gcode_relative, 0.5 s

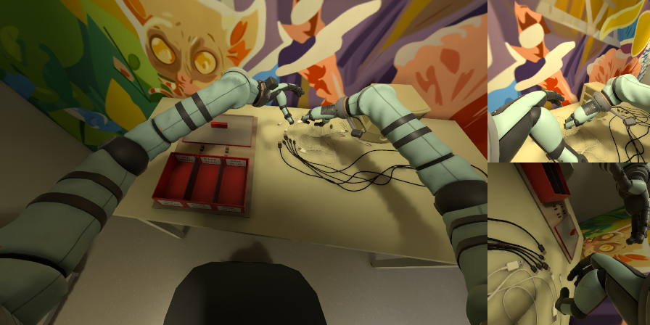R 651 -234 95, 38 0 -92, 21 97 9, 7, tips 14 25 90, 15 54 92, 5 37 62. L 587 -143 217, -26 -78 -57, -94 35 -5, 81, tips 13 24 95, 18 -102 96, 4 -103 97. Base. Head 2 44. Camera 188 1 533, 55 2 -84, 3 -100 -1

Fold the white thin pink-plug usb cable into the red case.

T1 G91 G1 X7.9 Y-4.8 Z-59.4 A-4.4 B-1.5 C2.1 S6.4
